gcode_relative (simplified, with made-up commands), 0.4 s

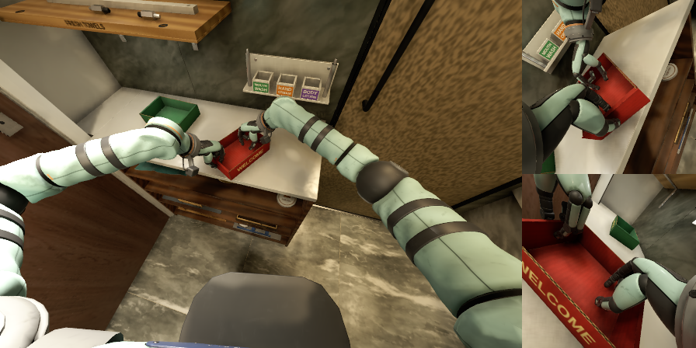R 597 89 815, -10 16 -98, 51 85 8, 12, tips 13 22 104, 13 57 106, 5 37 63. L 498 171 833, -1 0 -100, -80 60 1, 3, tips 13 -30 103, 14 -49 103, 5 -41 59. Base. Camera 177 6 1284, 54 4 -84, 6 -100 -1

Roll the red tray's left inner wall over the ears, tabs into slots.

T1 G91 G1 X0.0 Y0.0 Z0.0 A0.0 B0.0 C0.0 S21.6
T2 G91 G1 X-1.4 Y0.4 Z-3.3 A-3.8 B-5.2 C0.2 S2.2
